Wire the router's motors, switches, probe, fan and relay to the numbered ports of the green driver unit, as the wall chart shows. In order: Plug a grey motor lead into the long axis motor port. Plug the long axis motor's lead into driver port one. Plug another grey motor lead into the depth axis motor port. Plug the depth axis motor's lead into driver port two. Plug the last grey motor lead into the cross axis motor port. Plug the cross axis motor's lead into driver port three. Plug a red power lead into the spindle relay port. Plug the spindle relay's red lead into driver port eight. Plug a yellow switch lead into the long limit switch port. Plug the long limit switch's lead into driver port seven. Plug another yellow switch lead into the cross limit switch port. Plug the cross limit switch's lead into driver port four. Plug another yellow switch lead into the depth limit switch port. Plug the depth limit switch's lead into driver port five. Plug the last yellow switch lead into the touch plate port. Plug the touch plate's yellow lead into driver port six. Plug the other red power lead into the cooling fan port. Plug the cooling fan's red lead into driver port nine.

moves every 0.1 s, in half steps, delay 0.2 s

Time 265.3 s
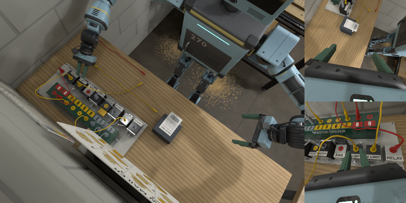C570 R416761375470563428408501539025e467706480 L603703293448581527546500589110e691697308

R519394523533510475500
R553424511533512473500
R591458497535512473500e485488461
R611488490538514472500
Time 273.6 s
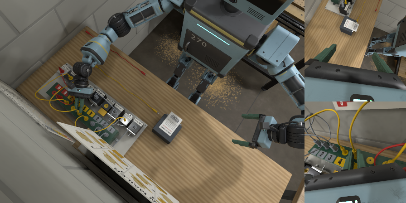C570 R422757322488550414401500514011e471725434 L603703293448581527546500589110e691698308

hold
hold
R502512499
R502520499
R500530498
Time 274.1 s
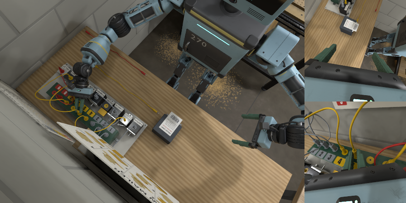C570 R422758322488550414401500514011e471725434 L603703293448581527546500589110e691698308

R500536498
R500536498
R502528500
hold
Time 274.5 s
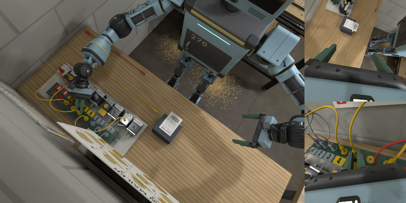C570 R422760322488549414401500514012e472726433 L604703293448581527546500589110e691698308

hold
R502516500
R502506500506498499514
R502504499
R500498498
